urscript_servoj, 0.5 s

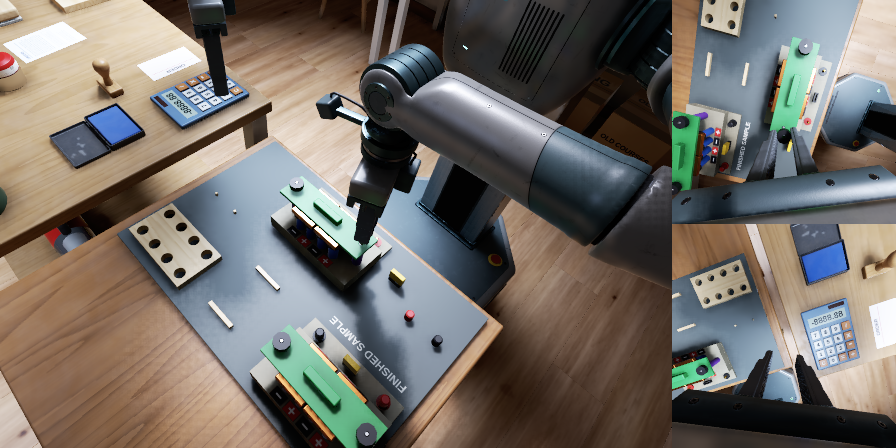R joints 113 57 -106 117 -78 88 -98, 523 -318 196, 0 0 -100, -42 -91 0, 42. L joints 98 26 -94 114 -84 86 23, 517 64 146, 0 0 -100, -91 -42 0, 24. Torso joints 576. Camera 825 264 662, -44 -37 -82, -73 68 8
servoj([1.9688, 1.0027, -1.8472, 2.0338, -1.3534, 1.5307, -1.7064]) # right
rq_move(171) # right
servoj([1.7084, 0.4596, -1.6419, 1.9953, -1.4702, 1.5094, 0.3934]) # left
rq_move(206) # left
set_torso([0.576])

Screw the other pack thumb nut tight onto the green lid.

servoj([1.9696, 1.0028, -1.8468, 2.0334, -1.3525, 1.5313, -1.7067]) # right
servoj([1.7026, 0.4527, -1.6563, 1.9883, -1.4805, 1.4971, 0.4360]) # left
rq_move(255) # left
